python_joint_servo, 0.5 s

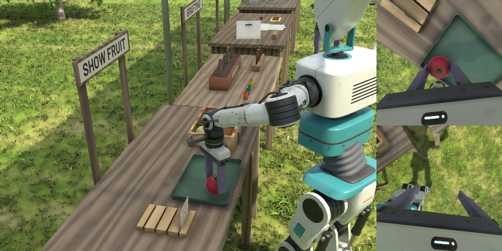R joints -10 132 27 103 -47 92 -152, 377 -341 326, 0 0 -100, 0 -100 0, 128. L joints 65 132 -89 131 92 -66 -98, 147 510 56, 0 0 -100, 99 -11 0, 66. Torso joints 380. Base. Camera -846 1275 926, 74 -50 -45, -57 -82 -4
right.servo_j([-0.175, 2.299, 0.478, 1.792, -0.823, 1.606, -2.660])
right.gripper.move(0.128)
left.servo_j([1.133, 2.310, -1.548, 2.287, 1.599, -1.153, -1.708])
left.gripper.move(0.066)
torso.move(0.380)
base.move(0.000, 0.000, 0.000)

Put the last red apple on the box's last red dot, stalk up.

right.servo_j([-0.178, 2.301, 0.478, 1.791, -0.822, 1.605, -2.661])
left.servo_j([1.089, 2.246, -1.200, 2.323, 1.781, -1.363, -1.571])
left.gripper.move(0.061)
